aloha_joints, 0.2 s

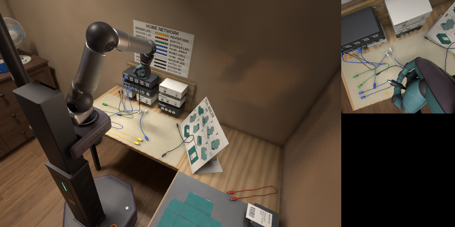R joints 78 27 70 106 -9 59 49, 443 -48 401, -22 71 -67, 54 -48 -69, 0, tips 18 35 106, 19 56 108, 7 45 63, -10 42 56, -22 42 51. Torso joints 782. Base. Camera -411 -650 997, 71 29 -64, 45 -89 9
[1.364, 0.466, 1.225, 1.845, -0.159, 1.035, 0.859, 0.00, 0.018, 0.035, 0.106, 0.019, 0.056, 0.108, 0.007, 0.045, 0.063, -0.010, 0.042, 0.056, -0.022, 0.042, 0.051, 0.782, 0.000, 0.000, 0.000]

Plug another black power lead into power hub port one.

[1.392, 0.431, 1.237, 1.672, -0.032, 1.290, 0.979, 0.00, 0.020, 0.052, 0.096, 0.022, 0.040, 0.097, 0.007, 0.045, 0.063, -0.010, 0.043, 0.056, -0.022, 0.042, 0.051, 0.783, 0.000, 0.000, 0.000]
